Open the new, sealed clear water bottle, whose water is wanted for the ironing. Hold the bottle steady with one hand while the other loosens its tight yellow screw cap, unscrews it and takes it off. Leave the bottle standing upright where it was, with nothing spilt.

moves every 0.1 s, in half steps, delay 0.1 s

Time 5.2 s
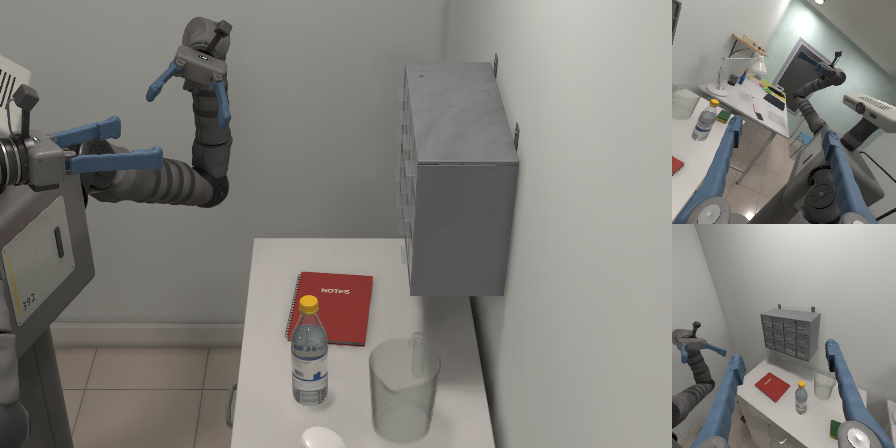C534 R434681573582516555557490418124e395732482 L437718668497507400408460500124e434797729

hold
R506504500
R523516501499500501500
R554538503497500505500e503524497
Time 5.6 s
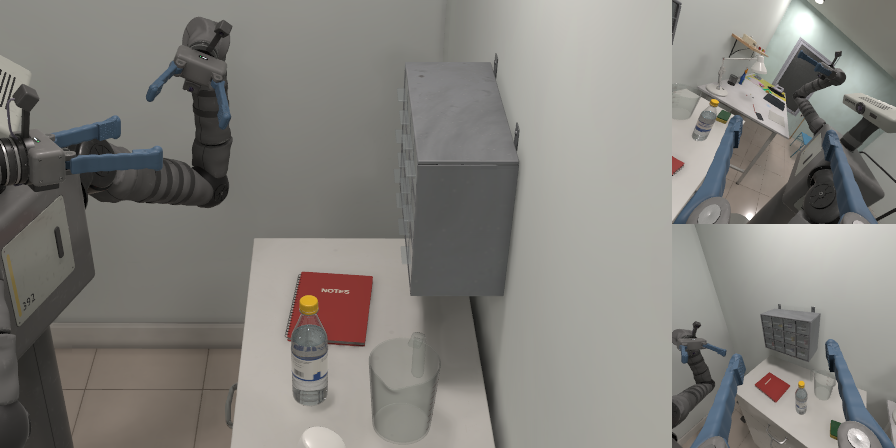C534 R435681573582516555557490418124e396733482 L437718668497507400408460500124e434797729

R588568505494500511500e502540493
R619606507492498515500e500560492
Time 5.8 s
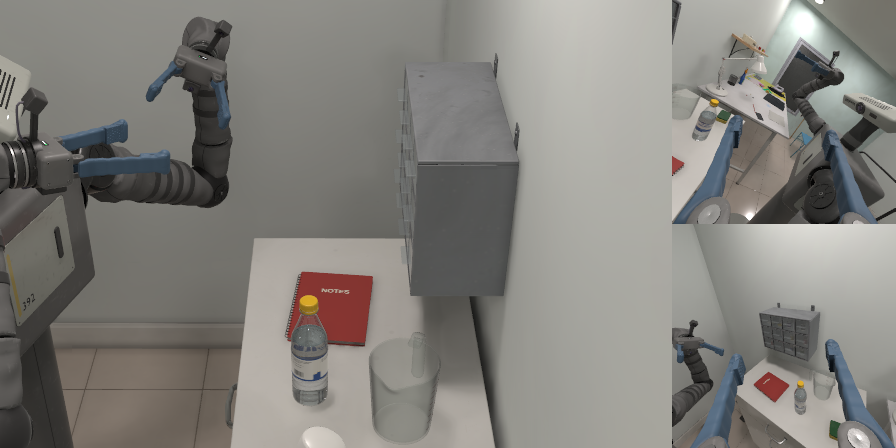C534 R440685573582518555557490418124e396736482 L437718668497507400408460500124e434797729

R640646509490496519500e500578492
R648688510490494522500e495590491
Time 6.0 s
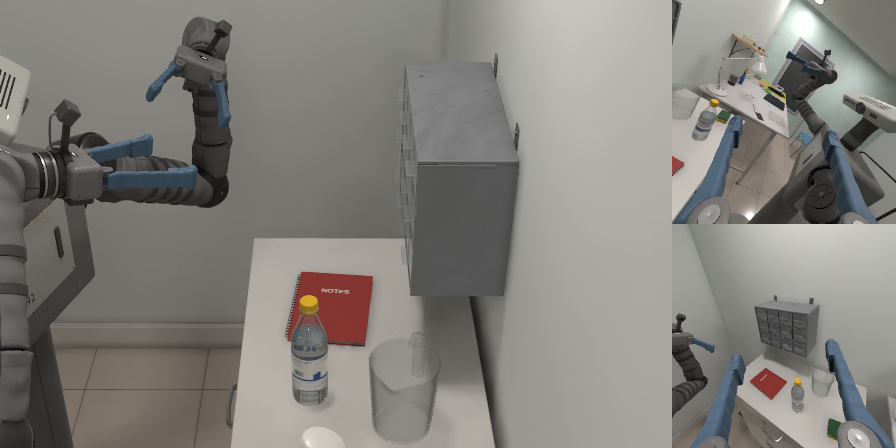C534 R451695574580524555558490419124e396742481 L437718668497507400408460500124e434797729

R640726512490494522500e488598492
R620754514490492522500e482600492
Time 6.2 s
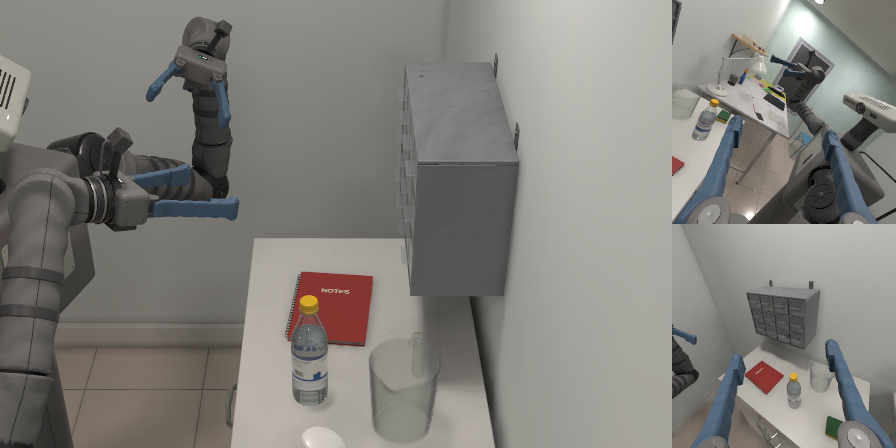C534 R465712575577531555560492421124e395751480 L437718668497507400408460500124e434797729

R591766518492490524500e476598494
R559758517493488522500e473588497
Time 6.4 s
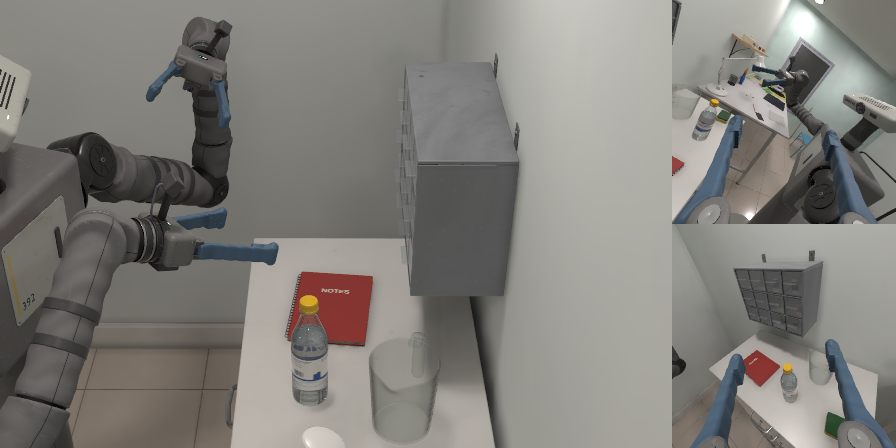C534 R476736577573538556563494422124e394760480 L437718668497507400408460500124e434797729

R529734517493488519500e472576498
R508692515495490515500e475560499
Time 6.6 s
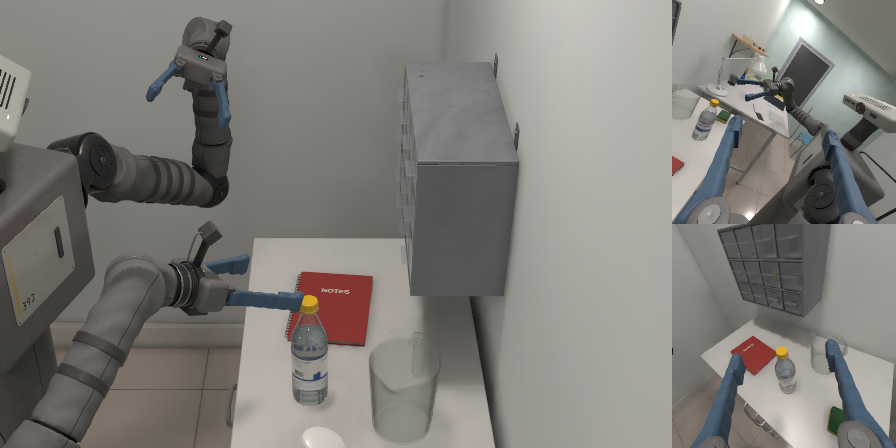C534 R481759579568544558566497425124e391767480 L437718668497507400408460500124e434797729

R497638511497494511500e480540499
R495578507
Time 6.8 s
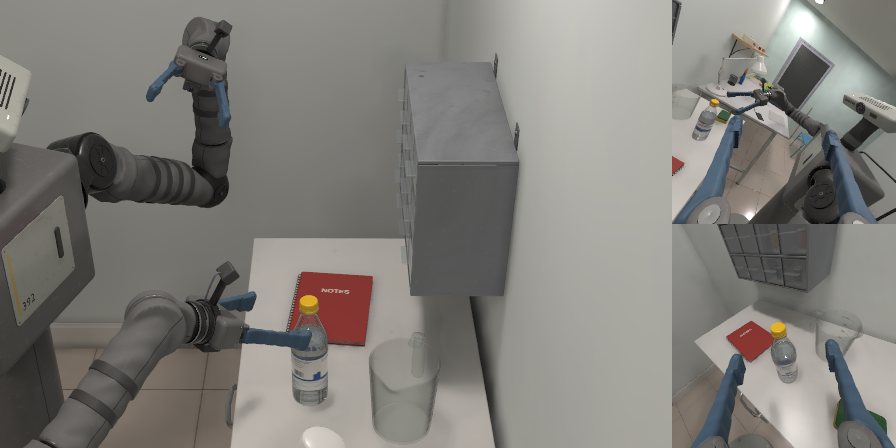C534 R481776580564548560569499427124e389772479 L437718668497507400408460500124e434797729

R496532504
R499508501
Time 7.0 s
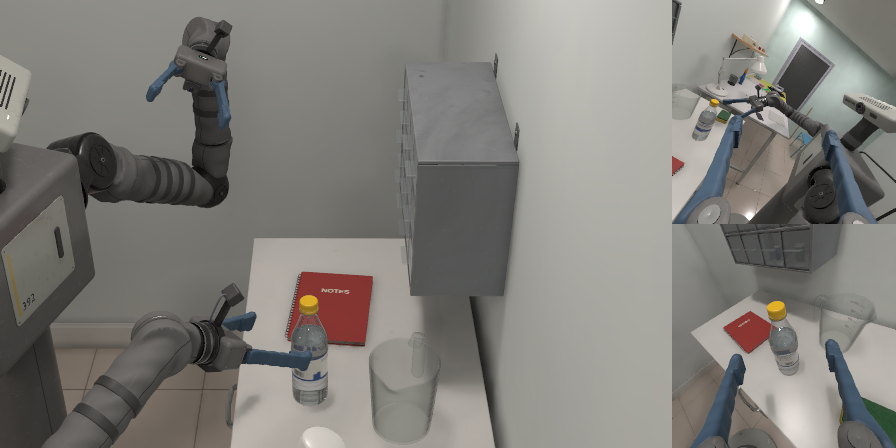C534 R481782580563549560569500428124e388773480 L437718668497507400408460500124e434797729

hold
hold
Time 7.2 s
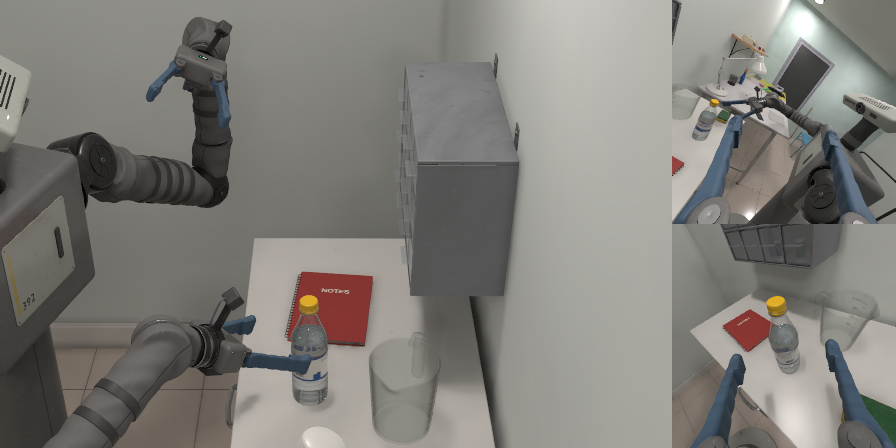C534 R481782580563550560569500428124e388773480 L437718668497507400408460500124e434797729

R508512506499500501482 L519496483505500485492
R515528514499500501474 L540492467510500467484
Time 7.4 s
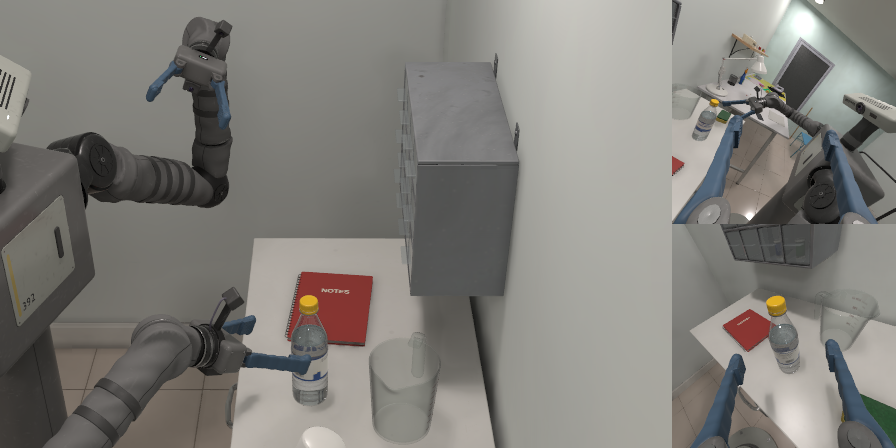C534 R481783581563550560569500428124e389773480 L438718667497508400407462500124e435796729

R527546524 L563490444514500447500
R532554530500500500470 L575490431516500434476
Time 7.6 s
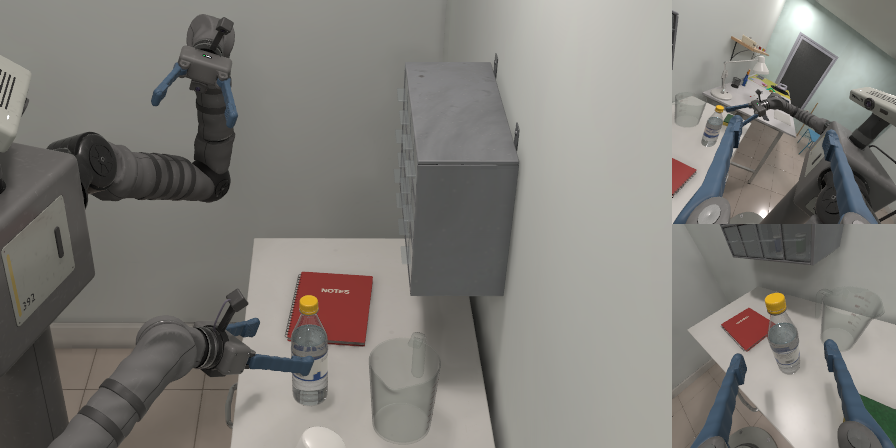C534 R483787583563550560569500428098e391775482 L443717663498513401403476499124e436792731

R538556536 L581494420520498429500
R540556536501500501495 L581498414520496426484
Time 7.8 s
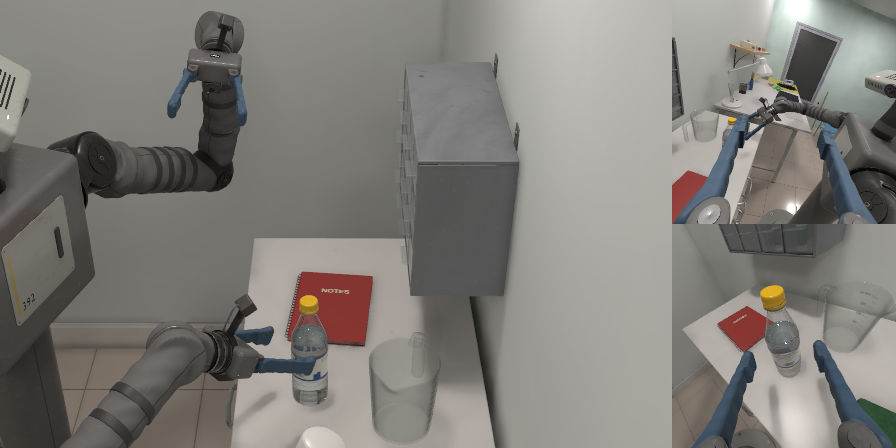C534 R486792586562550560569500428090e393778485 L451716655502519402400498498100e438785734

R540550536 L579504411521496425500
R538544536500500500500 L576508408524498425492e522424515
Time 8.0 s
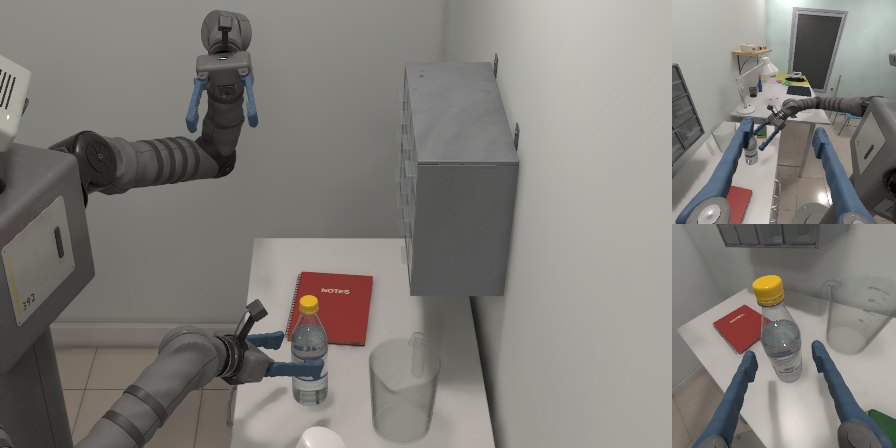C534 R490797589562551560569501428085e396781488 L458716647507525403402522498092e439779736

R531532531 L573514408530498425500e525418510
R524524524499500499490 L569518406533500425492e531416499
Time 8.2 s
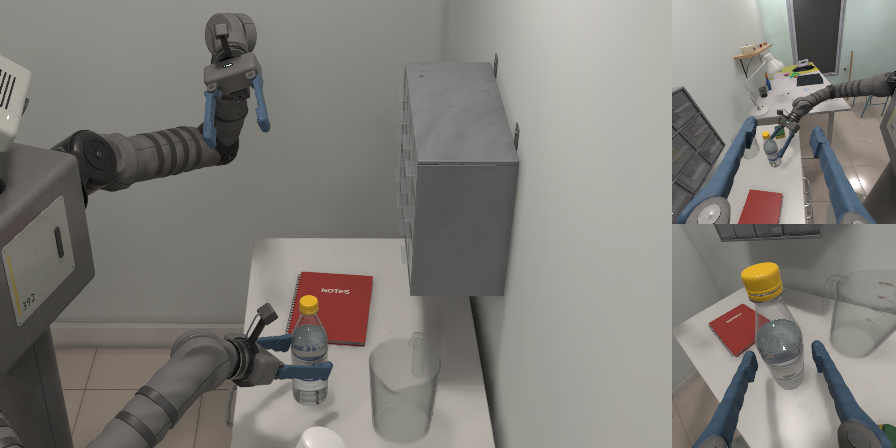C534 R493800593562551560570500428085e399783492 L465718639514531406410543501084e442771737

R515514514 L565526404537502427500e545420481
R508506506500500500488 L562532404542506430492e560428457
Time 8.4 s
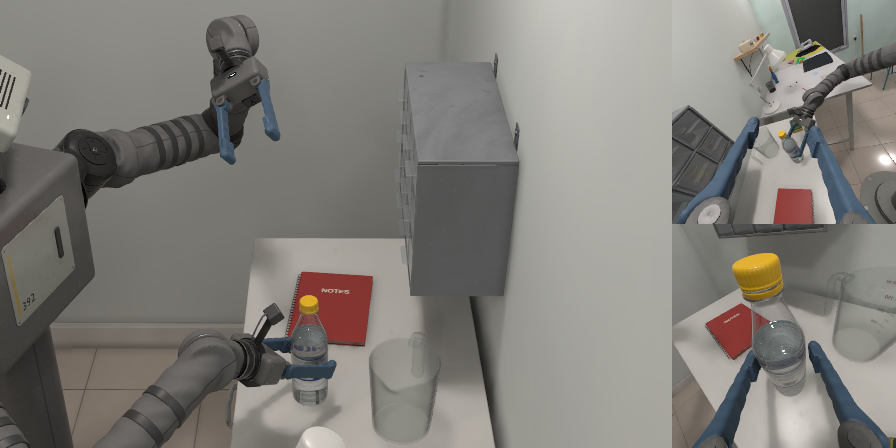C534 R495802594562551560570500428075e400784493 L471720630521538410422562508076e445763736

L558540405549510435500e575434433
R500500500500500500460 L555546408554516438492
